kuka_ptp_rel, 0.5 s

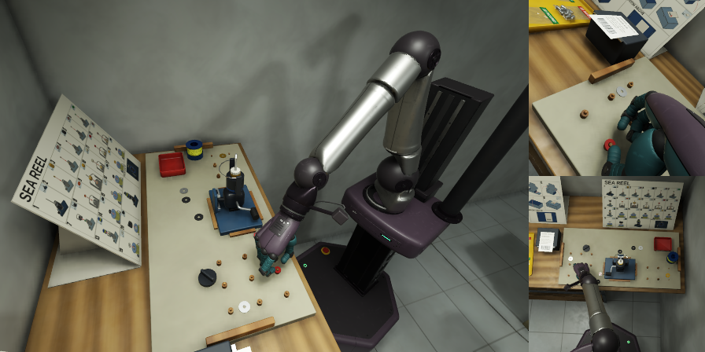R joints 37 17 33 115 19 16 -28, 521 0 903, -1 12 -99, 99 10 0, 12, tips 17 28 106, 18 67 107, 6 43 74, -10 41 66, -22 39 59. Torso joints 576. Base. Camera 809 232 1484, -52 -57 -64, -79 61 9

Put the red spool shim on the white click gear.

PTP_REL {A1 0.62, A2 1.88, A3 0.65, A4 1.23, A5 0.24, A6 -2.74, A7 -1.31}
GRIP(8.4)
SET_thumb({thumb_x -0.7, thumb_y 4.5, thumb_z -0.1})
SET_index({index_x 0.4, index_y -3.2, index_z -0.3})
